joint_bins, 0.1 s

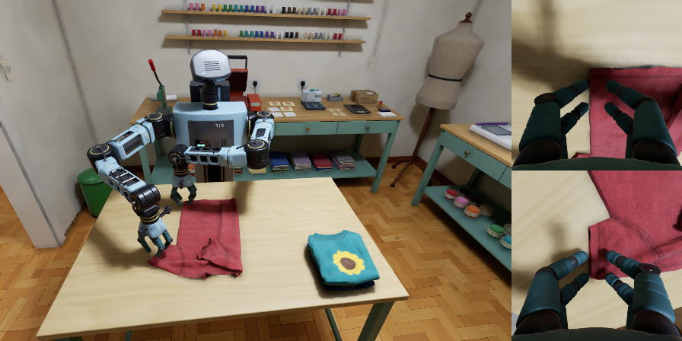R joints 81 40 -84 85 83 -89 -13, 536 -202 44, 0 0 -100, 54 84 0, 24, tips 19 -20 131, 19 20 131, -19 20 131, -19 -20 131. L joints 88 -8 -96 100 87 -85 19, 270 -129 45, 0 0 -100, 0 100 0, 24, tips 19 20 131, 19 -20 132, -19 -20 131, -19 20 131. Torso joints 618. Base. Camera 1242 20 788, -84 14 -53, 14 99 4

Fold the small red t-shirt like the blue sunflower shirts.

126 128 127 127 126 131 128 54 128 128 128 128 128 128 128 128 128 128 128 128 126 128 125 128 125 130 128 55 128 128 128 128 128 128 128 128 128 128 128 128 128 128 128 128
